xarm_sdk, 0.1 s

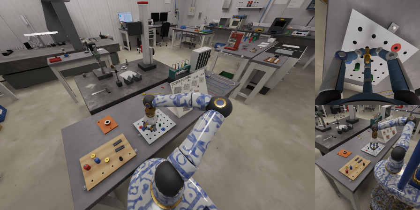R 370 -131 59, 0 1 -100, 100 -3 0, 11, tips 0 -13 144, 11 7 144, -11 7 145. Base. Camera 5 99 685, 57 -45 -68, -62 -79 0
arm.set_servo_cartesian([369.9, -131.4, 59.1, 179.9, -0.7, 88.0])
arm.set_gripper_position(64)
arm.move_thumb(0.0, -13.4, 144.3)
arm.move_index(11.1, 7.0, 144.3)
arm.move_middle(-11.5, 7.1, 145.1)
base.move(0.0, 0.0, 0.0)

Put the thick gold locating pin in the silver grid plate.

arm.set_servo_cartesian([369.6, -131.9, 55.9, 179.9, -0.3, 88.0])
arm.set_gripper_position(161)
arm.move_thumb(0.0, 13.5, 125.4)
arm.move_index(-20.9, -13.0, 115.3)
arm.move_middle(22.5, -14.9, 112.1)
base.move(0.2, -0.2, 0.0)
